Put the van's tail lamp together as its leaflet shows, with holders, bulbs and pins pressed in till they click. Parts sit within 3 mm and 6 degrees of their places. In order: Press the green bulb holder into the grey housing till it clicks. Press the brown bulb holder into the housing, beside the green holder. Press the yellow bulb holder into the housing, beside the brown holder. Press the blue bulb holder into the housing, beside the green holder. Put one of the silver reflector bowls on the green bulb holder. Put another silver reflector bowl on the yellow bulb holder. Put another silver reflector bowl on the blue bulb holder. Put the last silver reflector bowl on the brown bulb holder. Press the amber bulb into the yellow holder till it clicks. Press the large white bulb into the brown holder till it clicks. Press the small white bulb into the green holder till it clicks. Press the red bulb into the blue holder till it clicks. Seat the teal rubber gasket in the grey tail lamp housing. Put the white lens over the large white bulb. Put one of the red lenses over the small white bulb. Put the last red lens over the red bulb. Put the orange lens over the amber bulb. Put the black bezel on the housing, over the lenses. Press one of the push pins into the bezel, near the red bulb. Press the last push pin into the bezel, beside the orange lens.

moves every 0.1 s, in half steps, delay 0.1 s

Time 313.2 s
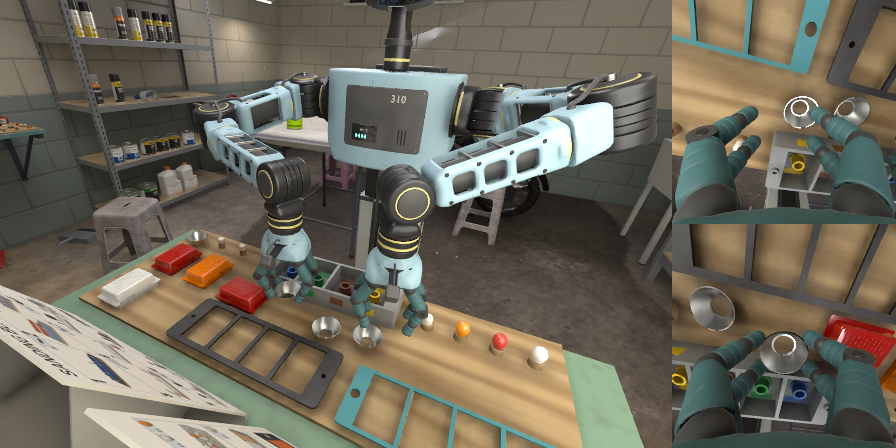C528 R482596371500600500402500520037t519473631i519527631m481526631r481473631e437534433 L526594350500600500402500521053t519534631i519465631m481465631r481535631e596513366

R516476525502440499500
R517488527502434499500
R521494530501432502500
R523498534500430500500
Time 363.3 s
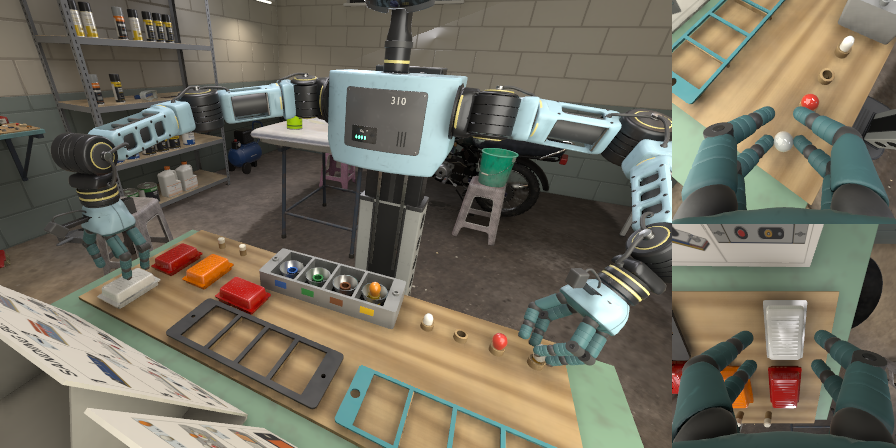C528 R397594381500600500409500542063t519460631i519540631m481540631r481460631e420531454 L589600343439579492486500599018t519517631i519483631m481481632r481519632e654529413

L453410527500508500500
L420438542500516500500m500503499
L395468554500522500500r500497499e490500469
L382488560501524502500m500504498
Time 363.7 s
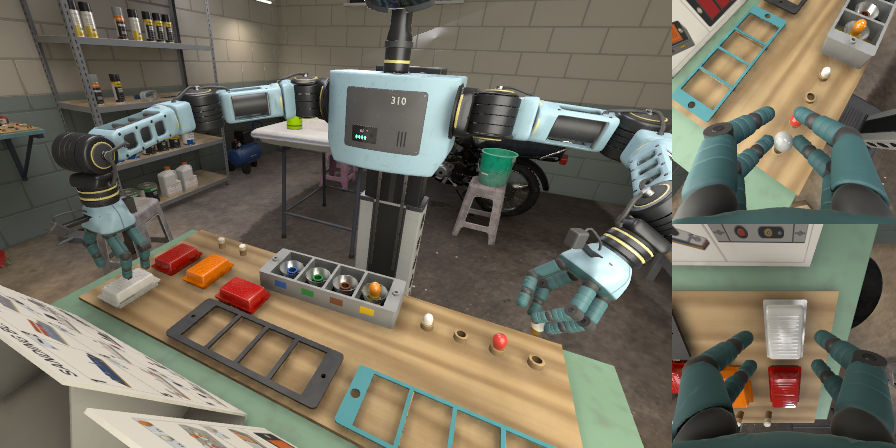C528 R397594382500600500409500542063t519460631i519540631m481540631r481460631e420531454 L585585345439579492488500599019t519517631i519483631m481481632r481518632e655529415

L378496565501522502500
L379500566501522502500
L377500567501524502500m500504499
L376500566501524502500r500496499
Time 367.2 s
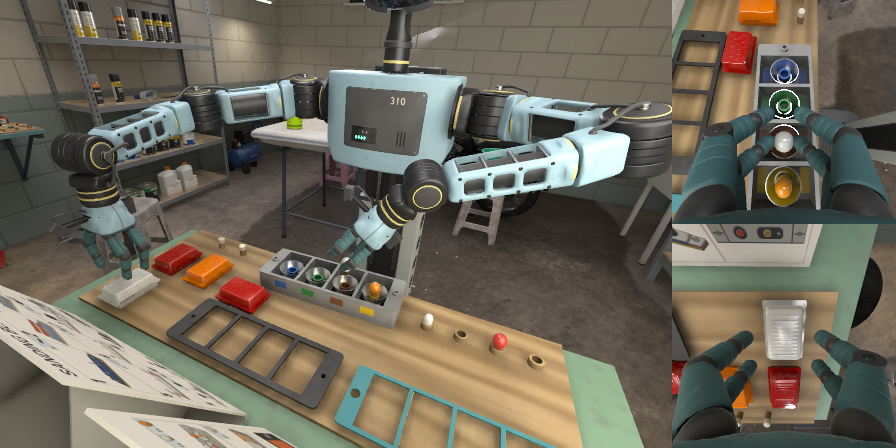C528 R397594381500600500409500542063t519460631i519540631m481540631r481460631e420531455 L508587385443579523538500593019t519518631i519483631m481482631r481518631e612522369

L503540501r500493497
L503534501
L502526504m500507498
L502516504
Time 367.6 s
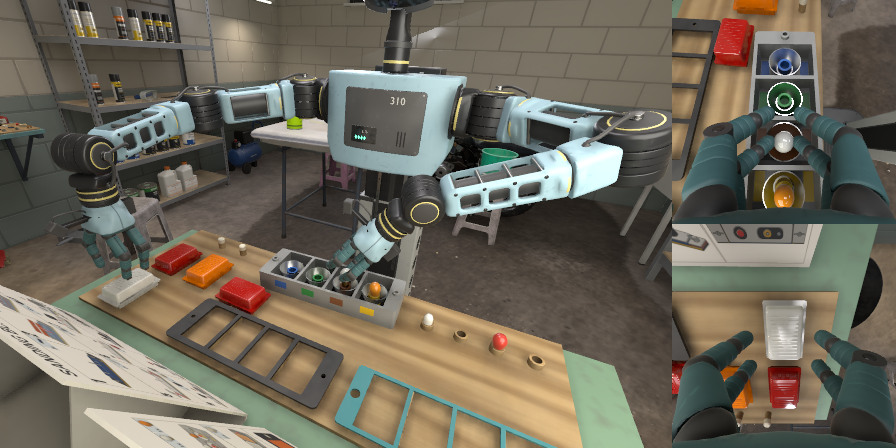C528 R397594381500600500409500542063t519460631i519540631m481540631r481460631e420531455 L508594385443579523538500593019t519518631i519483631m481482631r481518631e611524368

Lr500493498
hold
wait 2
L503502501
L503506501m500508498
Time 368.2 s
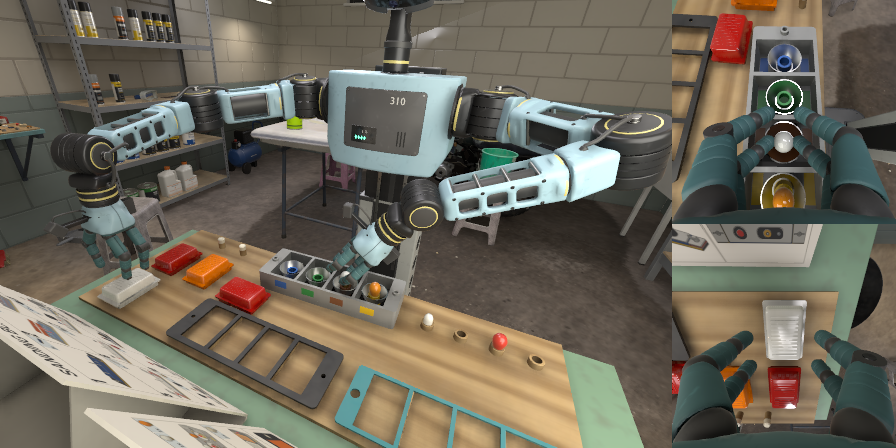C528 R397594381500600500409500542063t519460631i519540631m481540631r481460631e420531455 L508596385443579523538500593019t519518631i519483631m481482631r481518631e611525368

L501508502
Lt500504500i500495500m500503498r500497498
L501502502r500498498
Lm500502499r500499499
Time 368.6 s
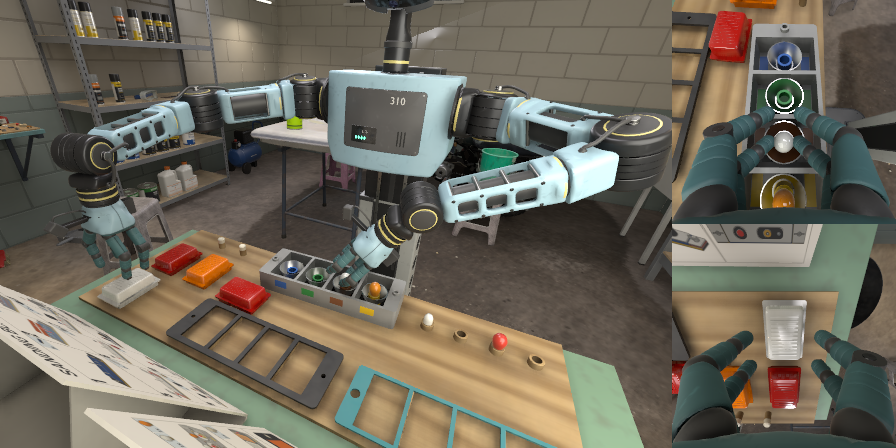C528 R397594381500600500409500542063t519460631i519540631m481540631r481460631e420531455 L508597385443579523538500593021t519518631i519482631m481482631r481518631e610526368

Lm500502499
L503498501m500501500r500499500
L503488501m500501500r500499500
L502478504m500499500r500501500
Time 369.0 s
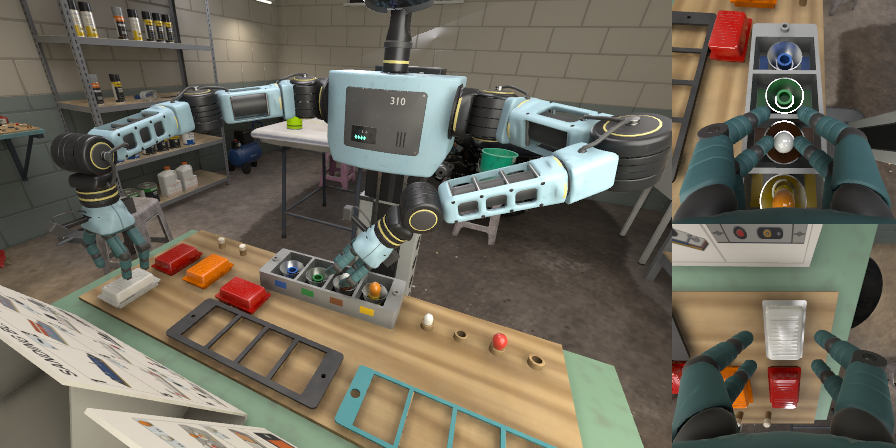C528 R397594381500600500409500542063t519460631i519540631m481540631r481460631e420531455 L508597385443579523538500593027t519521631i519478631m481481630r481519630e611526368

L502472504
L502474504t500495500i500504500
L501482502m500499500r500501500
L501488502t500495500i500504500
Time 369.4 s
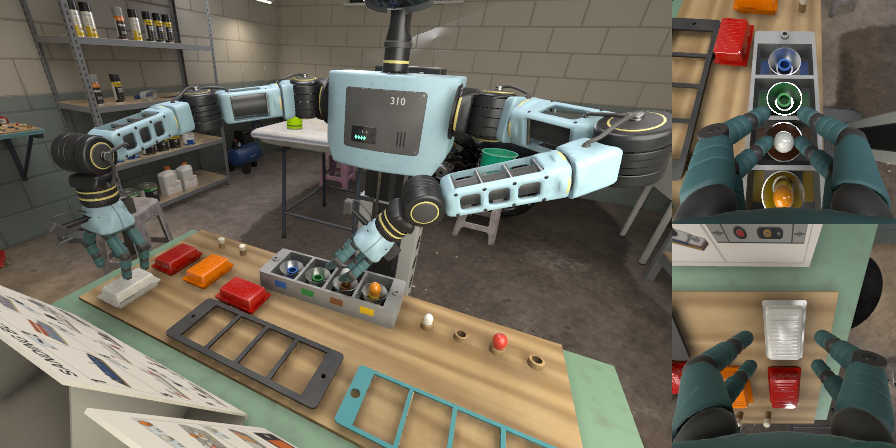C528 R397594381500600500409500542063t519460631i519540631m481540631r481460631e420531455 L508593385443579523537500593026t519520631i519478631m481480630r481520630e612525369

L501492502t500495500i500504500
L501494502t500495500i500504500r500501500
Lt500495500i500504500m500499500
Li500504500
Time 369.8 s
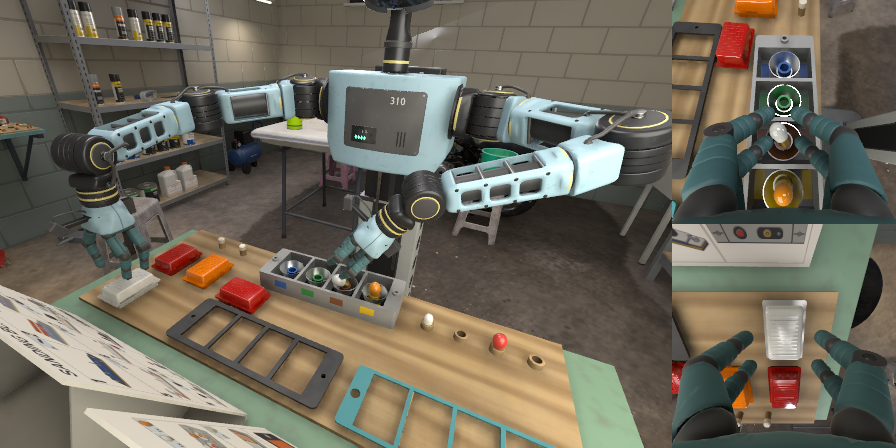C528 R397594381500600500409500542063t519460631i519540631m481540631r481460631e420531455 L508592385443579523538500593014t519514631i519484631m481480631r481520630e612524369

Li500504500
L501500502i500504500r500501500
L501502502t500497499i500503499m500504499r500496499
L501504502t500499500i500502500m500504500r500496500
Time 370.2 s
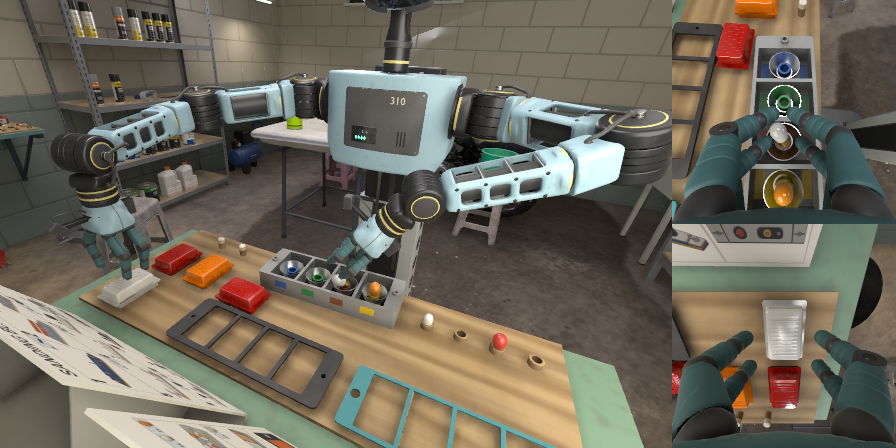C528 R397594381500600500409500542063t519460631i519540631m481540631r481460631e420531455 L508592385443579523538500593006t519510631i519488631m481479631r481521631e612524369

L501508502r500497501e492498497
L504512503t500501501m500503501r500497501
L504514503m500503501r500496501
L504516503m500504500r500495500
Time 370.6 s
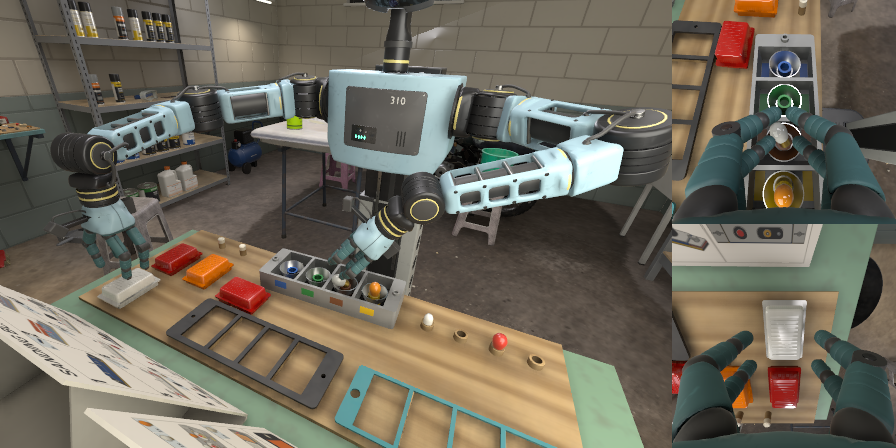C528 R397594381500600500409500542063t519460631i519540631m481540631r481460631e420530455 L507593385443579523538500593004t519510631i519490631m481483631r481518631e611524368

L501516502m500505500r500495500
L501516502m500505500r500495500
Lt500497499i500503499m500503499r500496499
Lt500500499i500500501m500502500r500498500
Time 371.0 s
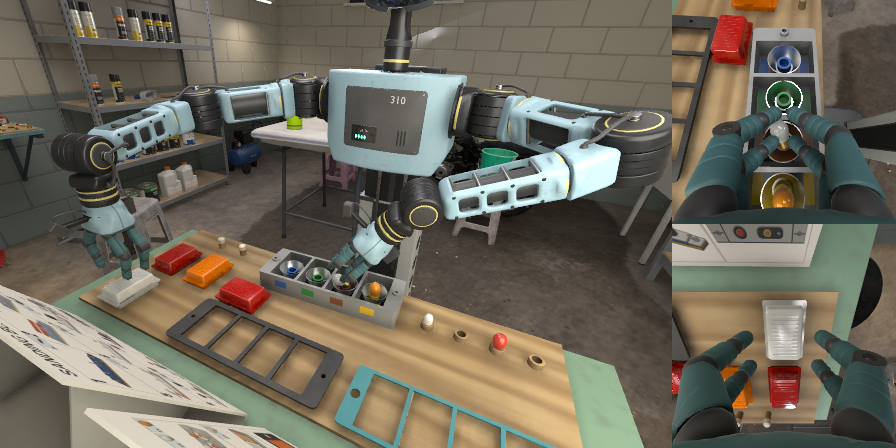C528 R397594381500600500409500542063t519460631i519540631m481540631r481460631e420530455 L508596385443579523538500593004t519510631i519490631m481488631r481512631e610525368

Lt500501500
hold
Lm500502500
hold
L501502502m500502500
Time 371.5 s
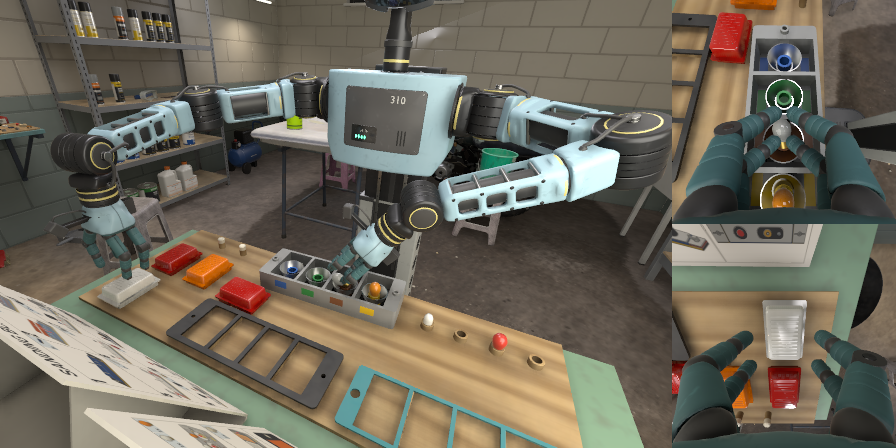C528 R397594381500600500409500542063t519460631i519540631m481540631r481460631e420530455 L508596385443579523538500593004t519510631i519490632m481489631r481510631e610525368

L501504502
Lm500502500
L502504504
hold
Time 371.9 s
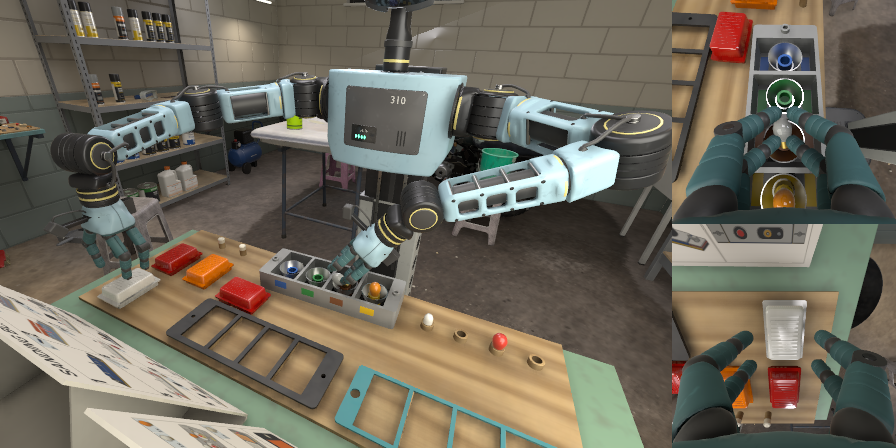C528 R397594381500600500409500542063t519460631i519540631m481540631r481460631e420530455 L508597385443579523538500593004t519510631i519490632m481489631r481510631e610525368

hold
Lm500503500
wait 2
L499504503
L499506503m500502499
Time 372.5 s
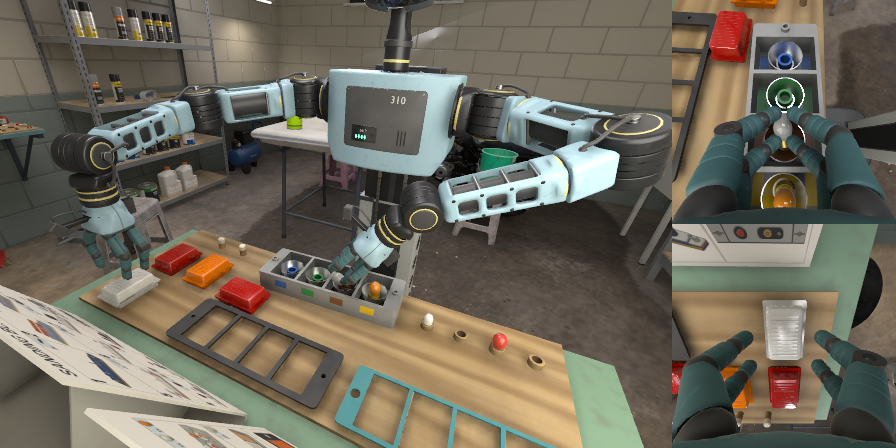C528 R397594381500600500409500542063t519460631i519540631m481540631r481460631e420530455 L508597385443579523538500593004t519510631i519490632m481490632r481510631e610525368

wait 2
Lm500502499
hold
Lm500502499
Lr500499500
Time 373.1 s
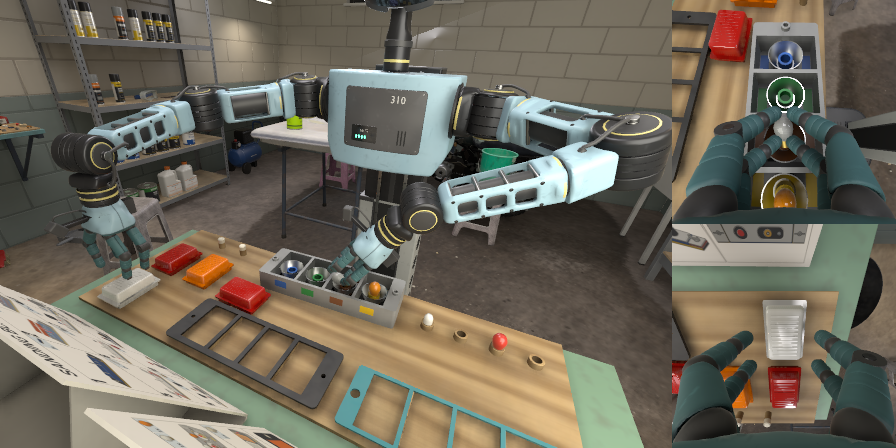C528 R397594381500600500409500542063t519460631i519540631m481540631r481460631e420530455 L508597385443579523537500593004t519510631i519490632m481490631r481510631e610526368

L502494504t500510500i500490499m500491499r500510500
L502478504m500489499r500512500
L501464502m500488500r500512500
L501456502i500496500m500495501r500504500
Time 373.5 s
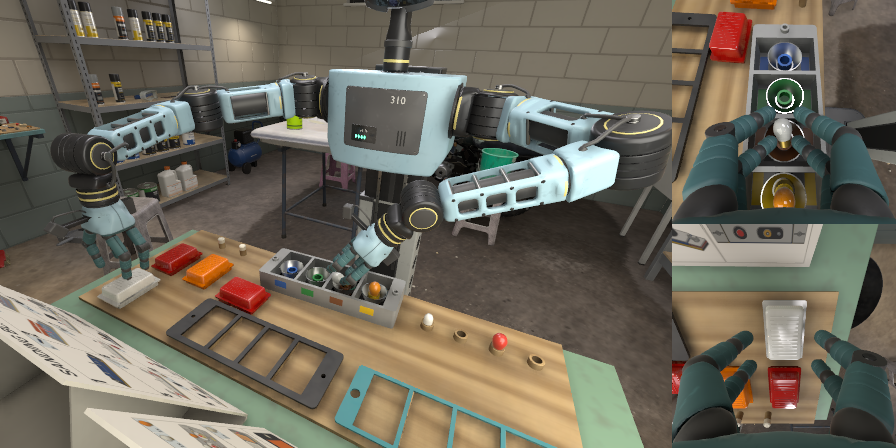C528 R397594381500600500409500542063t519460631i519540631m481540631r481460631e420530455 L508596385443579523538500593020t519519631i519482631m481483630r481519631e610525368

L502464504
L502478504r500498500
L501490502m500501500
Lr500499500
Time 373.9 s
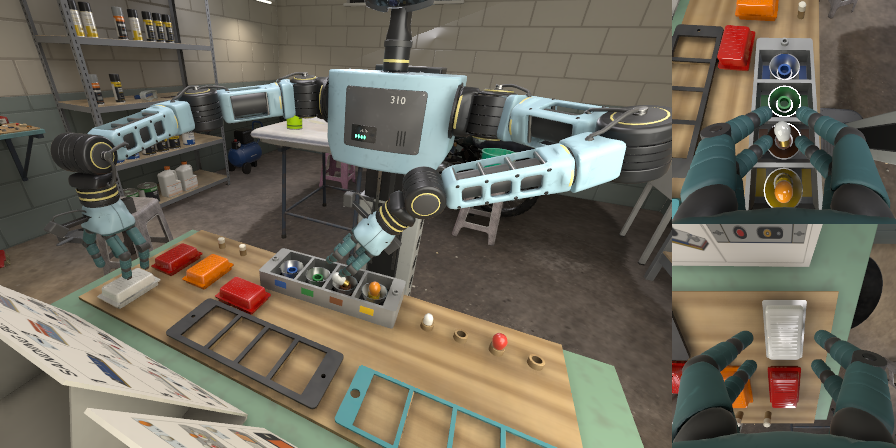C528 R397594381500600500409500542063t519460631i519540631m481540631r481460631e420530455 L508591385443579523537500593024t519520631i519480631m481479631r481521631e612523369

hold
hold
L501502502
L501506502
L501508502
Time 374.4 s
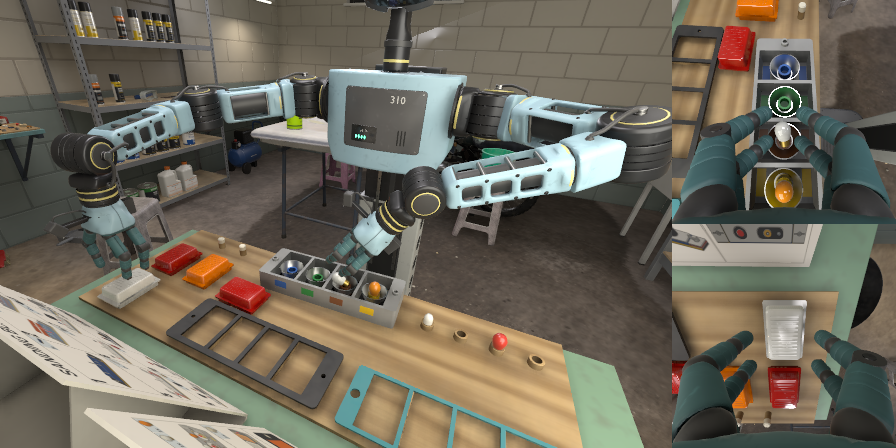C528 R397594381500600500409500542063t519460631i519540631m481540631r481460631e420530455 L508590385443579523538500593024t519520631i519480631m481480631r481520631e612523369

L503508501t500495500i500505500m500505500r500495500
L502506504
Lt500495500i500505500m500505500r500495500
Lt500495500i500505500m500505500r500495500
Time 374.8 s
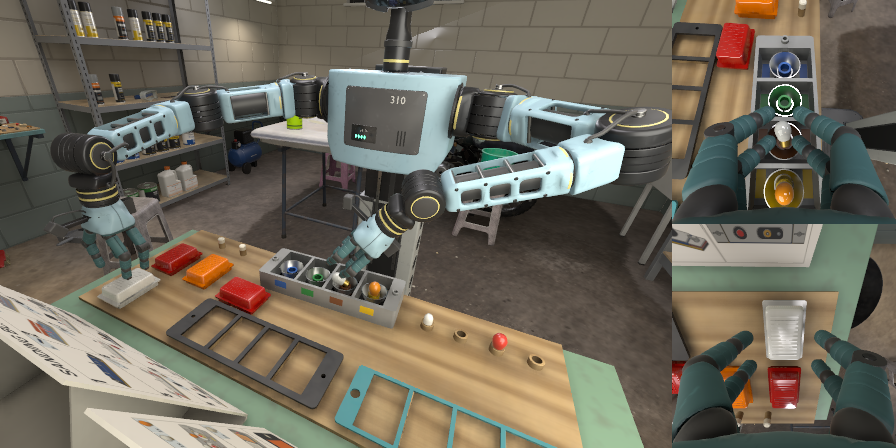C528 R397594381500600500409500542063t519460631i519540631m481540631r481460631e420530455 L508592385443579523538500593016t519516631i519484631m481484631r481516631e612524369

L501496502t500495500i500505500m500505500r500495500
Lt500499499i500501499m500502499r500498499
L501498502t500495498i500507497m500507497r500493497
L501502502t500499500i500501500m500501500r500499500
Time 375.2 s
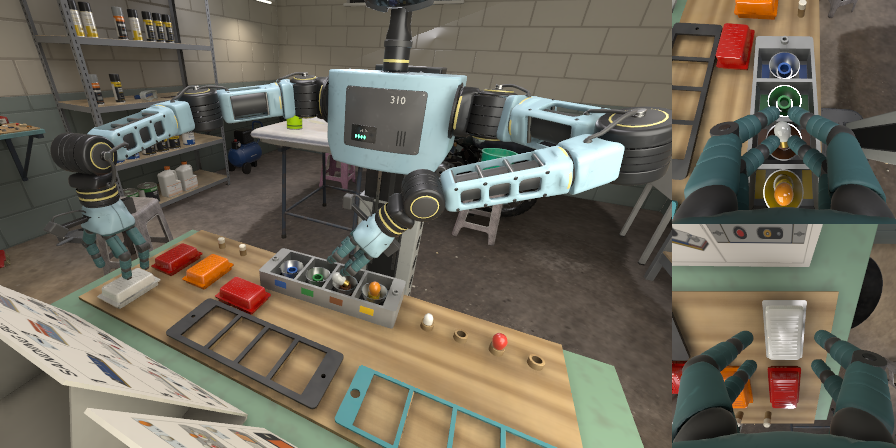C528 R397594381500600500409500542063t519460631i519540631m481540631r481460631e420530455 L507592385443579523538500593008t519512631i519488631m481488631r481512631e612524369

L501506502t500497499i500504499m500504499r500496499
L501508502t500495498i500507497m500507497r500493497
L503510501t500493497i500511495m500511495r500489495
L504514503i500509496m500509496r500491496
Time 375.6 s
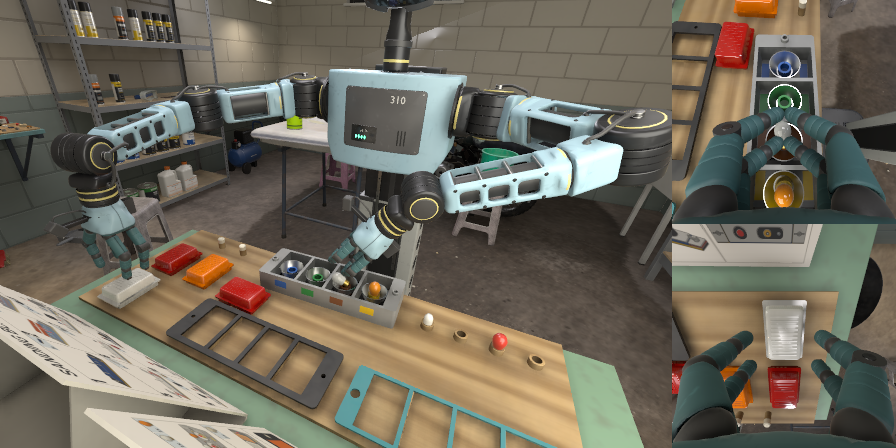C528 R397594381500600500409500542063t519460631i519540631m481540631r481460631e420530455 L507593385443579523538500593000t519507629i519493629m481493629r481507629e611524368

L504516503t500498500i500503499m500504499r500496499
L502518504t500501501i500499501m500499501r500501501
L501516502m500500501r500500501
Lt500503501i500496502m500497502r500503502
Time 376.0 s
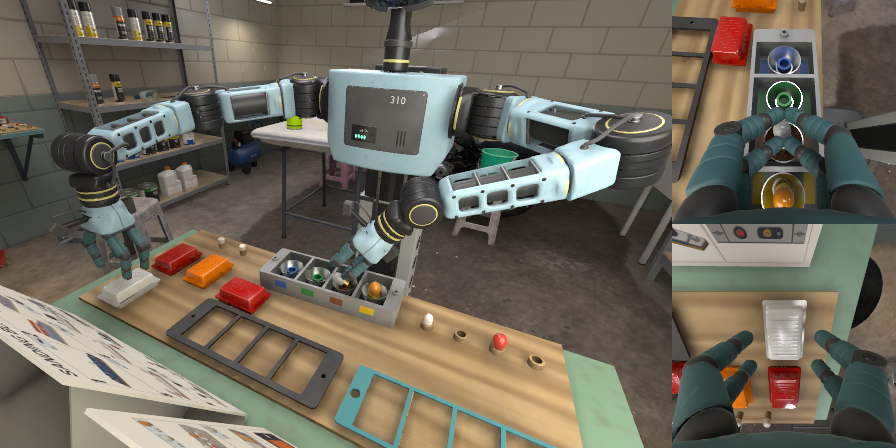C528 R397594381500600500409500542063t519460631i519540631m481540631r481460631e420530455 L507595385443579523538500593000t519507630i519493629m481493629r481507630e611525368

Li500497502
Lt500502501m500497501
Lm500499501
Lm500499500r500501500
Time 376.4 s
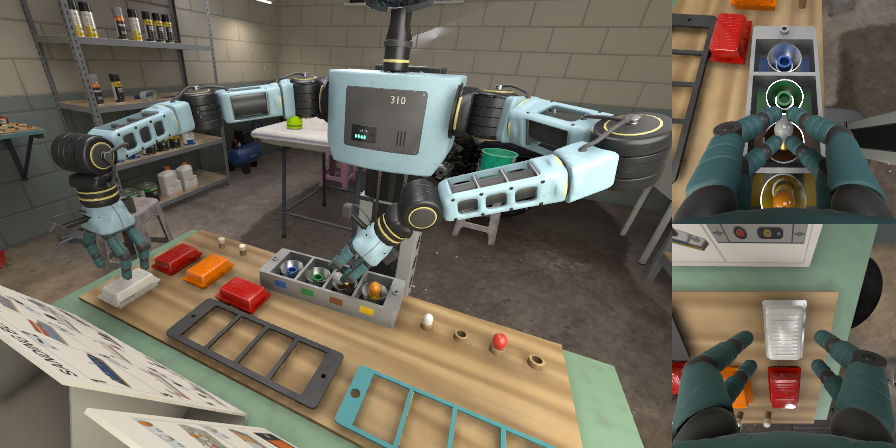C528 R397594381500600500409500542063t519460631i519540631m481540631r481460631e420530455 L507596385443579523538500593003t519510631i519490631m481491631r481509631e610526368

hold
L503502501
L501504502
hold
L501502502
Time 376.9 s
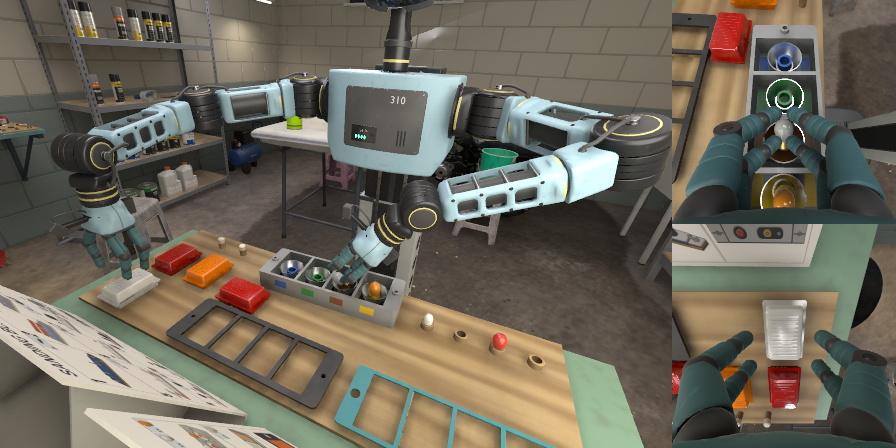C528 R397594381500600500409500542063t519460631i519540631m481540631r481460631e420530455 L507597385443579523538500593004t519510631i519490631m481490631r481510631e610526368

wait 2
L501504502
L501506502
Lr500501501
Lm500500501
hold
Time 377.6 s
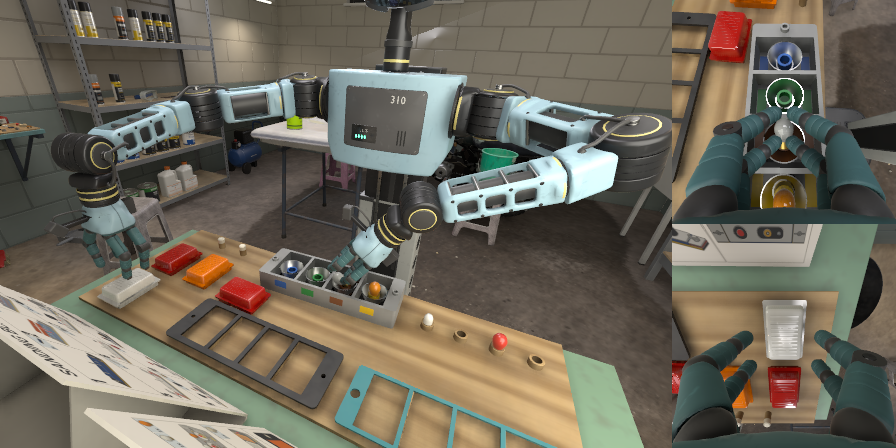C528 R397594381500600500409500542063t519460631i519540631m481540631r481460631e420530455 L508597385443579523538500593004t519510631i519490631m481490631r481510631e610526368

hold
L501488502t500510500i500490500m500489500r500512500e499488498
L500472504m500486500r500514500
L499458503r500513500
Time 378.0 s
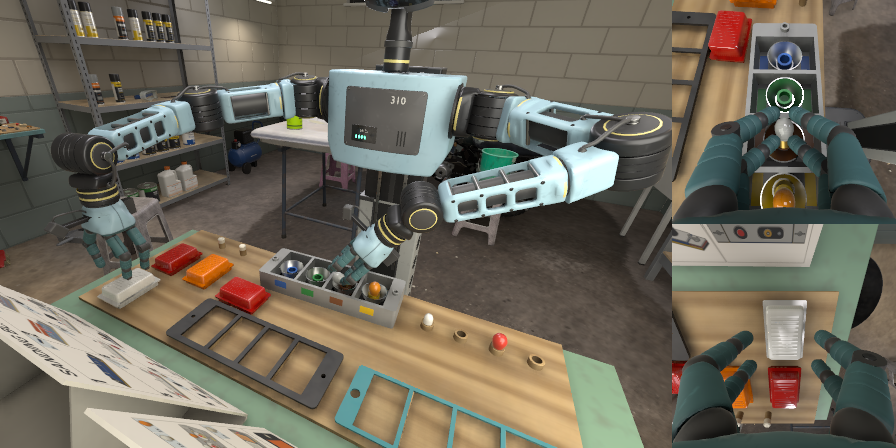C528 R397594381500600500409500542063t519460631i519540631m481540631r481460631e420530454 L508597385443579523538500593008t519512631i519488631m481488631r481512631e610526368

L502456504m500496500r500504500
L502470504m500501500r500499500
Lr500497500
L501494502
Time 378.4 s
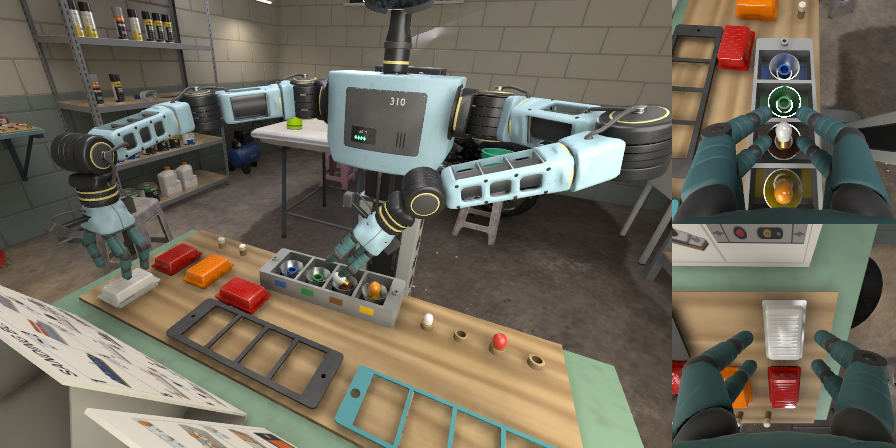C528 R397594381500600500409500542063t519460631i519540631m481540631r481460631e420531455 L507590385443579523537500593024t519520631i519480631m481479631r481522631e612523369

hold
hold
hold
L495502504495500485500t500503500i500496500m500497500r500503500
L490506507489500472500
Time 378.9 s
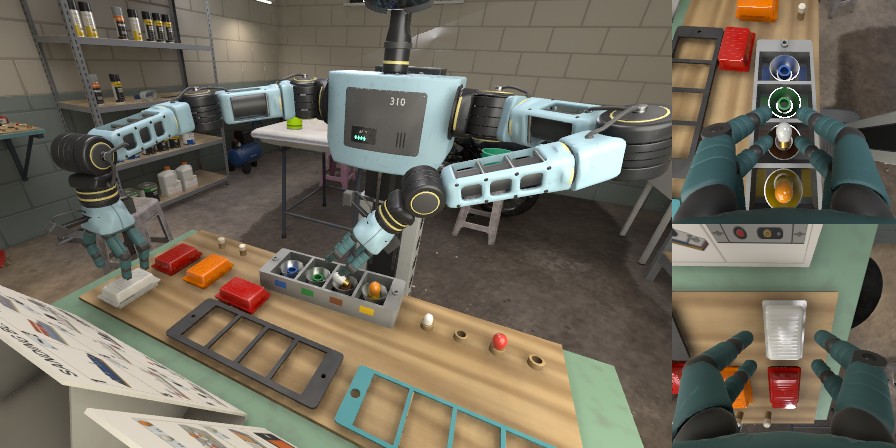C528 R397594381500600500409500542063t519460631i519540631m481540631r481460631e420531455 L507590385443579523538500593024t519520631i519480631m481480631r481520631e612522369

L486508507484500461500i500497500
L484508508482500458500
L484508508481500456500
L484508508481500456500
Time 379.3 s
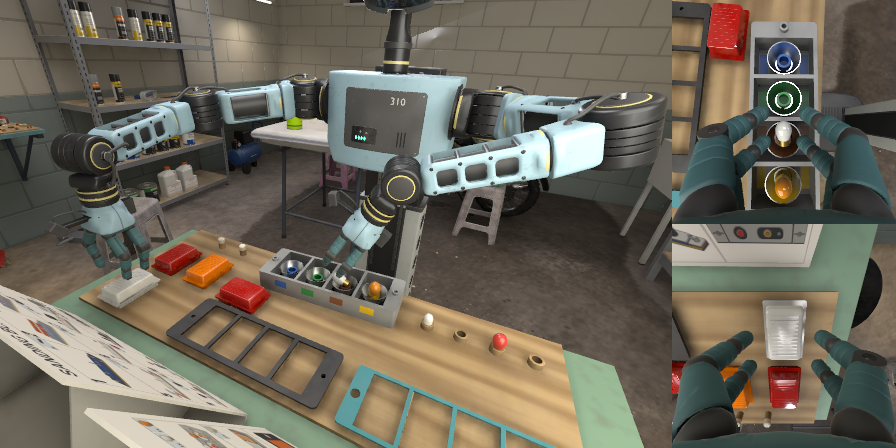C528 R397594381500600500409500542063t519460631i519540631m481540631r481460631e420531455 L506592386459589517538499593031t519523631i519477631m481477631r481523631e600518366

L484508508481500456500
L484510508480500458500
L486518509483500464500
L490528507486500471500e416494515
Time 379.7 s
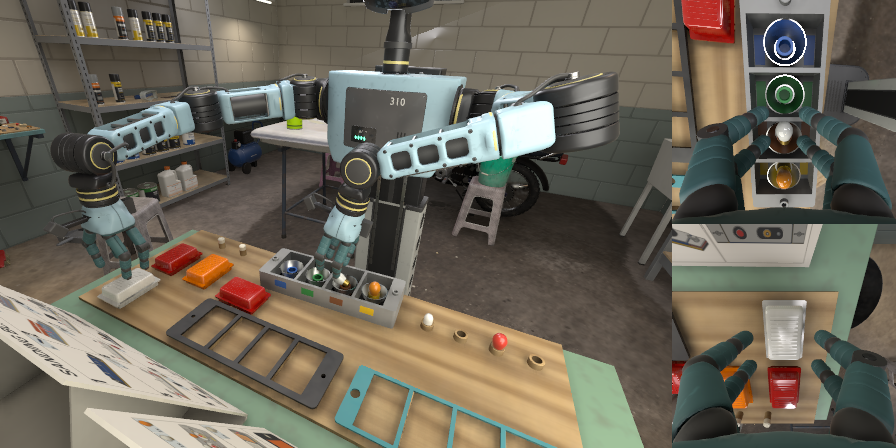C528 R397594381500600500409500542063t519460631i519540631m481540631r481460631e420531455 L503594387483598508538499593031t519523631i519476631m481477631r481523631e582513366

L496532506491500482500
L499530503
L503522501
hold
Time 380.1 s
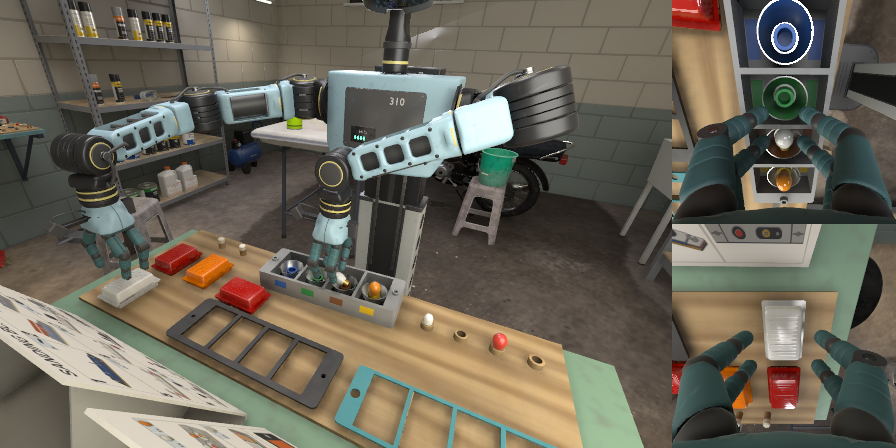C528 R397594382500600500409500542063t519460631i519540631m481540631r481460631e420531455 L502599387497600502538500593031t519523631i519476631m481477631r481523631e571512368

L503502501500500500500
Lt500495500i500506500m500506500r500494500
hold
Lt500498500i500503500m500502500r500498500
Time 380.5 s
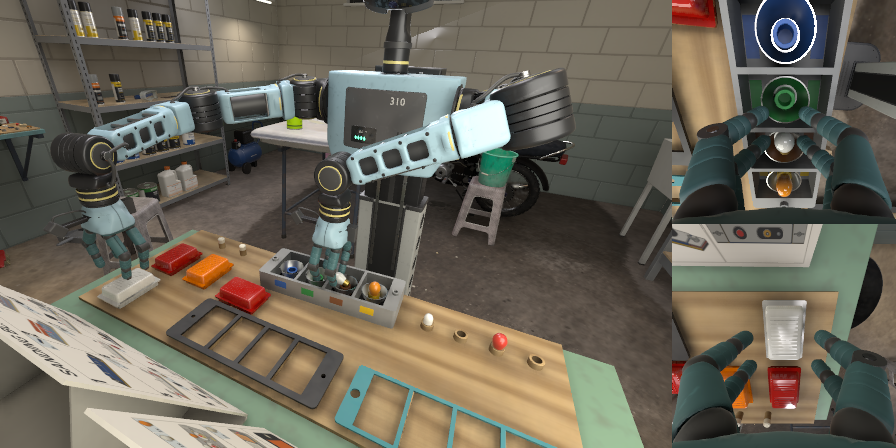C528 R397594381500600500409500542063t519460631i519540631m481540631r481460631e420531455 L502600387497600501538500593029t519522631i519477631m481478631r481522631e571513368

Lt500496499i500506498m500506498r500494498
Lt500498500i500501500m500502500r500498500
Lt500499500i500501500
Lr500499500
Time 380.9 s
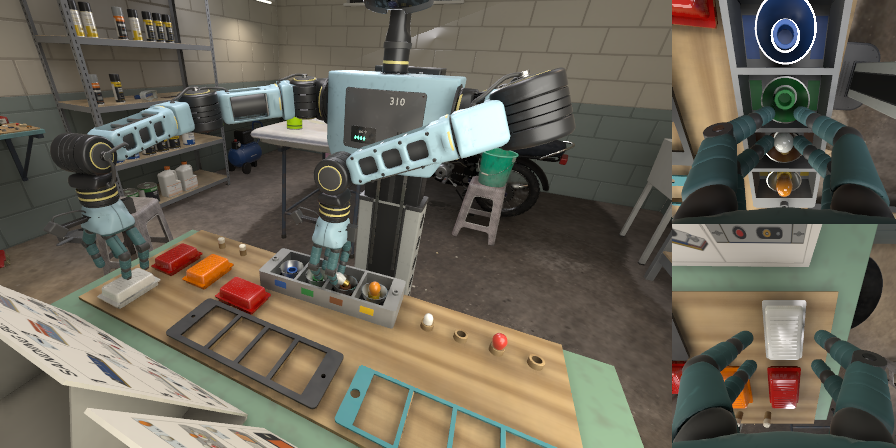C528 R397594381500600500409500542063t519460631i519540631m481540631r481460631e420531455 L502600387497600501538500593018t519517631i519483630m481482631r481518631e571513368

hold
Lm500502499r500498499
hold
Lm500503499
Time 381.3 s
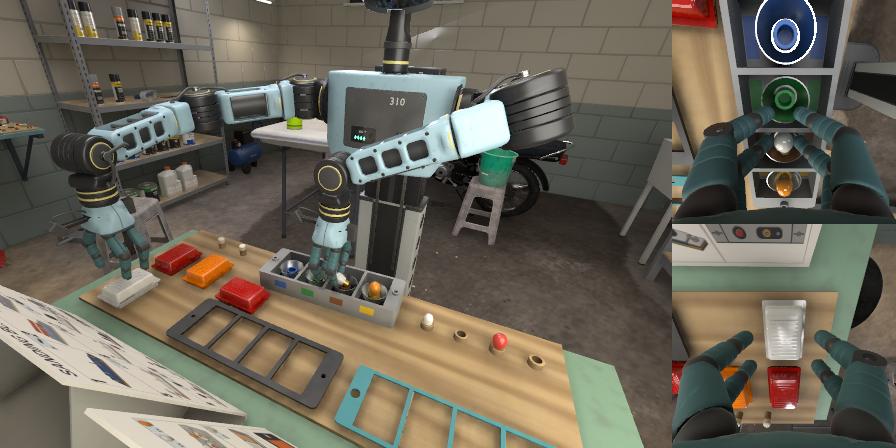C528 R397594381500600500409500542063t519460631i519540631m481540631r481460631e420531455 L502600387497600501538500593019t519518631i519483631m481481632r481518631e571513368

L505492502503500507500r500498499
L509480500507500519500m500503499r500497499
L511474499513500532500
L514476496514500540500
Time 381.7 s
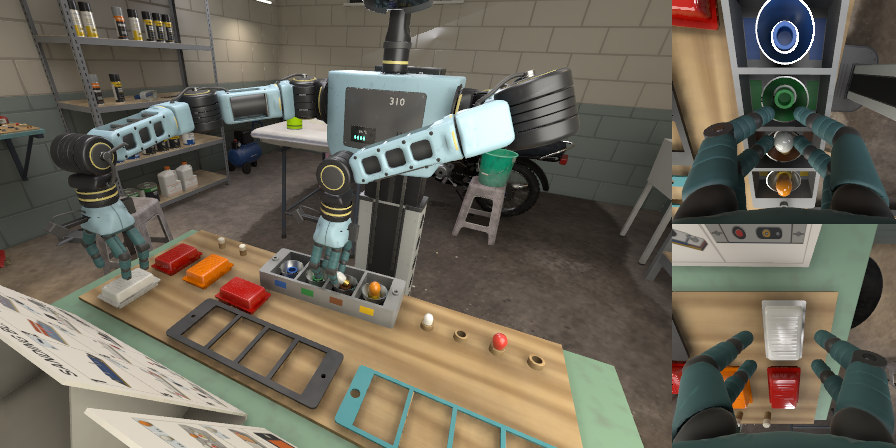C528 R397594381500600500409500542063t519460631i519540631m481540631r481460631e420531455 L502599387495600502538500593019t519518631i519483631m481482631r481518631e573513367

L515482495518500542500m500503499
L517486494519500544500
L517488494520500546500m500504499
L518490496520500546500r500496500
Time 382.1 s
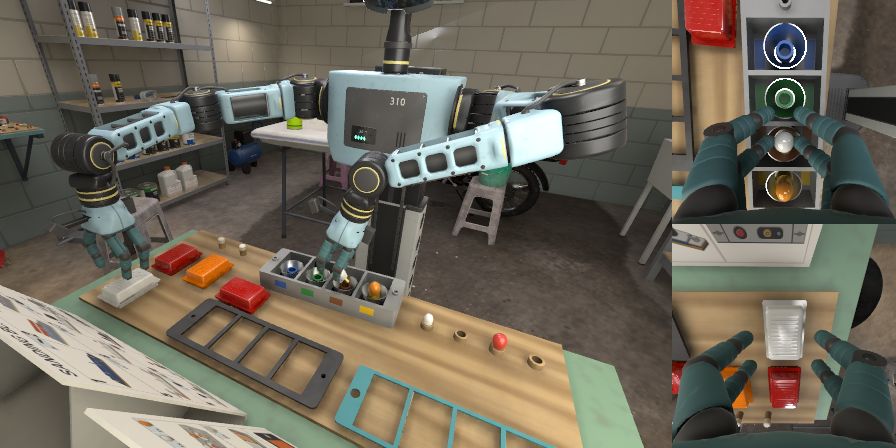C528 R397594381500600500409500542063t519460631i519540631m481540631r481460631e420531455 L503595387470595512538500593019t519518631i519483631m481482631r481518631e590515365

L518490496518500547500
L516490497520500546500
L516492497520500546500r500496499
L515492495520500546500
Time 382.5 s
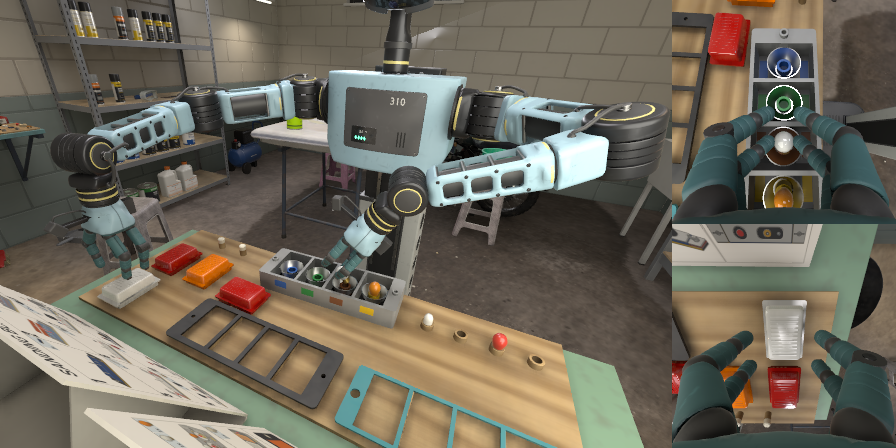C528 R397594381500600500409500542063t519460631i519540631m481540631r481460631e420531455 L505593386446581522538500592019t519518631i519483631m481482631r481518632e607523367

L514494496514500538500
L510496498508498523500
L504498500r500495498
L501498502502500504500m500504499
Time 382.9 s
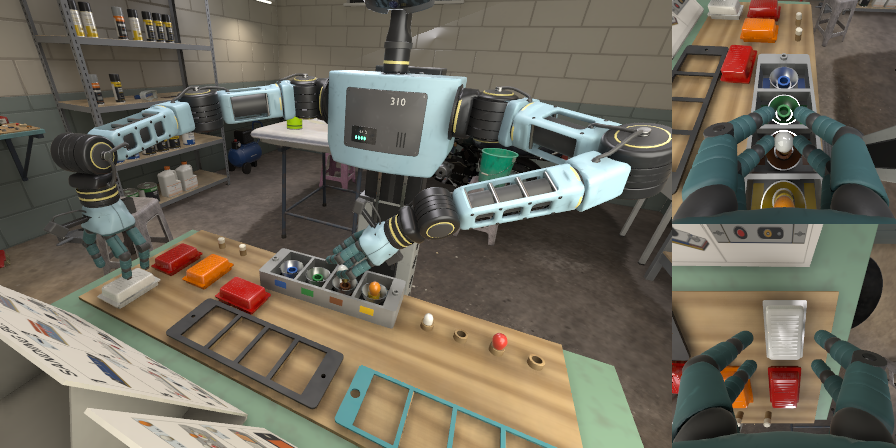C528 R397594381500600500409500542063t519460631i519540631m481540631r481460631e420531455 L507592385430566529538500593019t519518631i519483631m481482631r481518632e618530371

hold
Lm500505498
hold
hold
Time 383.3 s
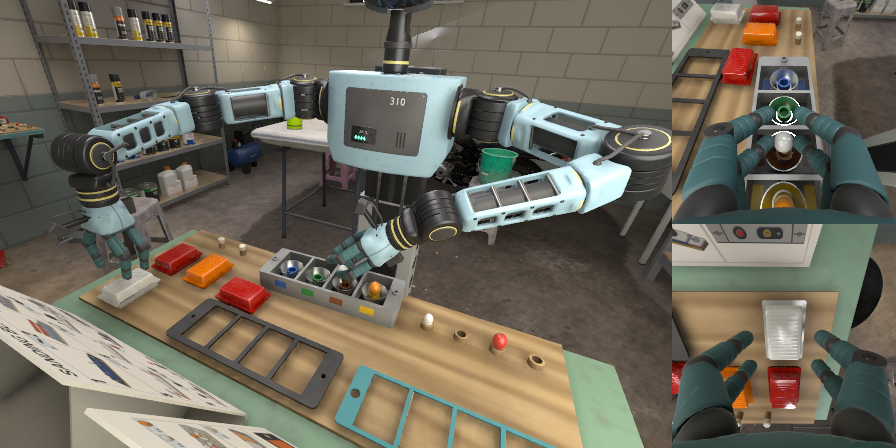C528 R397594381500600500409500542063t519460631i519540631m481540631r481460631e420531455 L507592385429564529538500593019t519518631i519483631m481482631r481518631e618531372

hold
hold
Lm500505499r500495498
hold
hold
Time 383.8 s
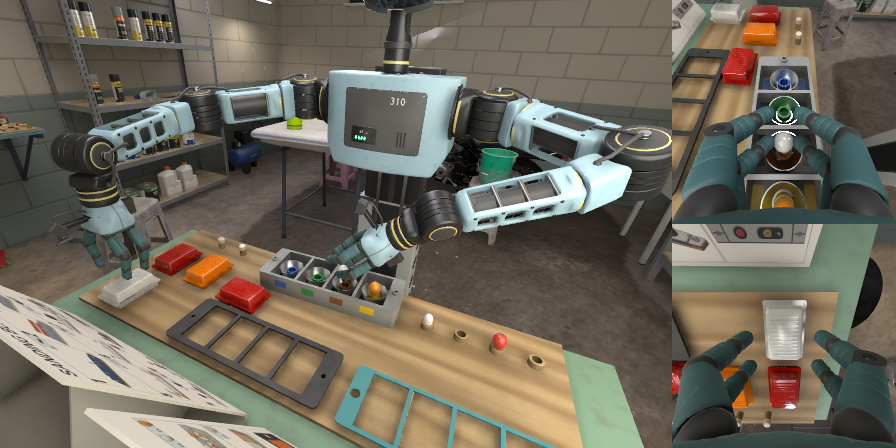C528 R397594381500600500409500542063t519460631i519540631m481540631r481460631e420531455 L507592385429564529538500593019t519518631i519483631m481482631r481518631e618531372

hold
L501504502m500506498
L503510501
L502512499
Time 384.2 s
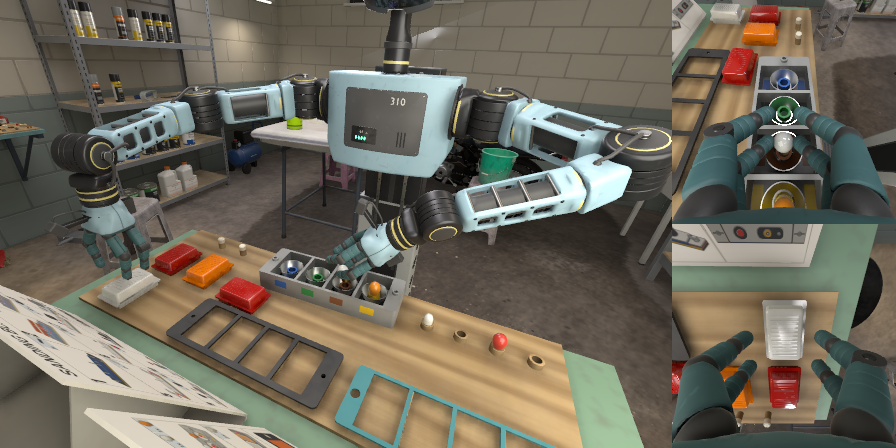C528 R397594381500600500409500542063t519460631i519540631m481540631r481460631e420531455 L507592385429564529538500593019t519518631i519483631m481482631r481517631e618531372

L502512499e494496496
L501508502e494496496
L499506503m500506498e494498496
L499504503
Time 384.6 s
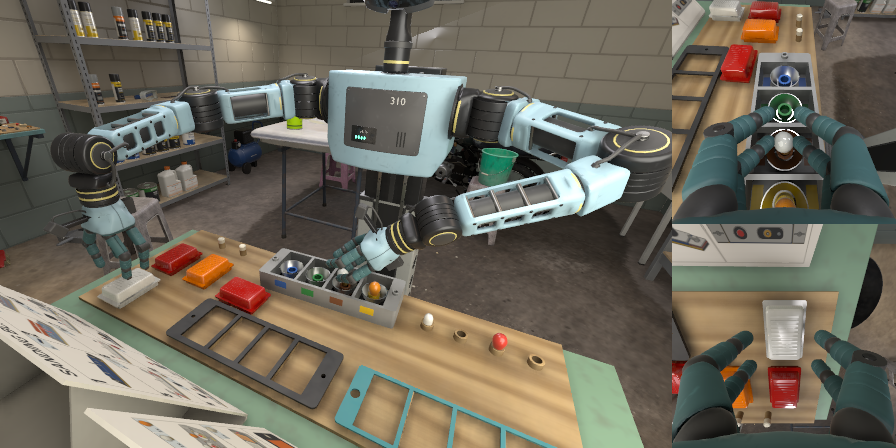C528 R397594381500600500409500542063t519460631i519540631m481540631r481460631e420531455 L507594385429564529538500593019t519518631i519483631m481482631r481518631e618531372

L499504503
hold
L502504504m500507499
L504502503
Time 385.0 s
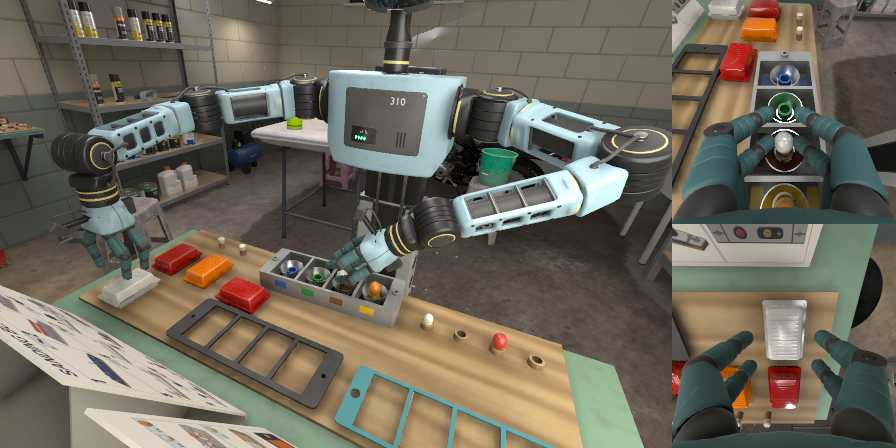C528 R397594381500600500409500542063t519460631i519540631m481540631r481460631e420531455 L507595385429564529538500593019t519518631i519483631m481482631r481518631e617531371

L505502502r500495499
L507502501
L507502501
L507502501
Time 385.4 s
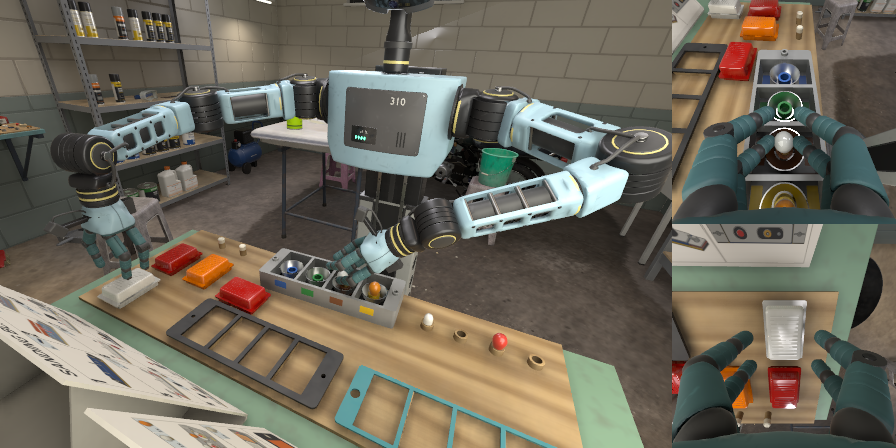C528 R397594381500600500409500542063t519460631i519540631m481540631r481460631e420531455 L507595385429564529538500593019t519518631i519483631m481482632r481518631e618532372

L508502503m500507497
L507502501r500494498
L505502502
hold
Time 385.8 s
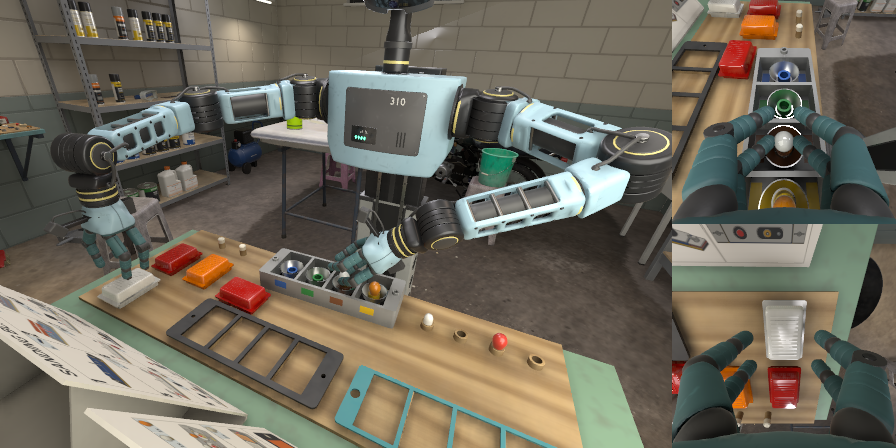C528 R397594381500600500409500542063t519460631i519540631m481540631r481460631e420531455 L508596385429564529538500593019t519518631i519483631m481483631r481518631e618532372

hold
hold
L503502501
L503504501t500505500i500495500m500501498r500499499
